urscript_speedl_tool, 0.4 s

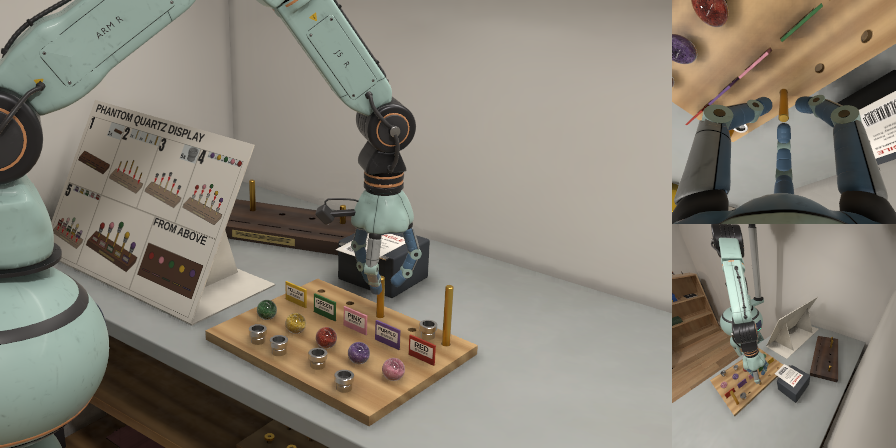R 75 602 1236, 0 100 0, 32 0 95, 32, tips 0 -24 146, 21 12 147, -21 12 146. Base. Camera 683, 0 38 92, 100 -1 0

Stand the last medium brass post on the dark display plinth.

speedl(in_tool([0.000, 0.000, 0.002, 0.00, 0.00, 0.00]), a=5)
rq_move(236)
set_thumb([0.000, 0.029, 0.002])
set_index([-0.027, -0.015, 0.000])
set_middle([0.025, -0.013, 0.003])
set_base([0.000, 0.000, 0.000])
